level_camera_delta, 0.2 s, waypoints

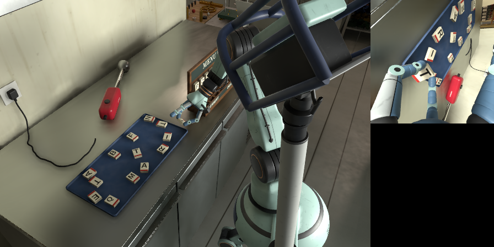R -27 882 1024, -64 71 -31, -77 -57 27, 93, tips 0 -24 147, 98 57 126, -23 13 147. Base. Camera 971, -1 66 75, 100 1 0

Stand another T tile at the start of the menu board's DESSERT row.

R530489539484534520485t500506498i500500500m507491496
